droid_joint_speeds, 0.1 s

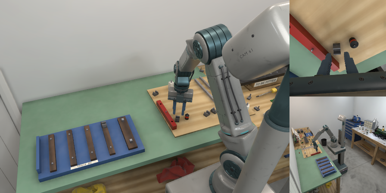R joints -17 26 -25 117 20 50 13, 466 -6 62, -14 10 -98, -57 -82 0, 30. Torso joints 508. Camera -251 472 846, 72 -30 -63, -40 -92 -1

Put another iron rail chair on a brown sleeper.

[0.07, 0.15, 0.09, 0.06, 0.11, -0.20, -0.09, 0.73, 0.000]
